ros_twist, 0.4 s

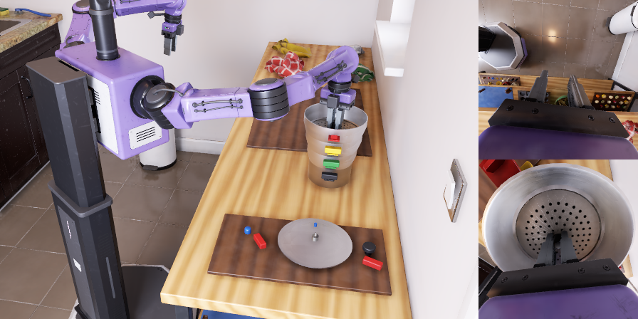R 534 -470 191, 0 0 -100, 26 -97 0, 15. L 519 363 233, -8 15 -98, 87 50 1, 40. Base. Camera -587 -1227 871, 59 62 -52, 73 -69 0

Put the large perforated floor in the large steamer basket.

right_twist: {linear: {x: 0.000, y: 0.001, z: -0.002}, angular: {x: 0.00, y: 0.00, z: 0.00}}
right_gripper: {position: 0.034}
left_twist: {linear: {x: 0.000, y: 0.000, z: 0.000}, angular: {x: 0.00, y: 0.00, z: 0.00}}
left_gripper: {position: 0.040}
cmd_vel: {linear: {x: 0.000, y: 0.000}, angular: {z: 0.000}}
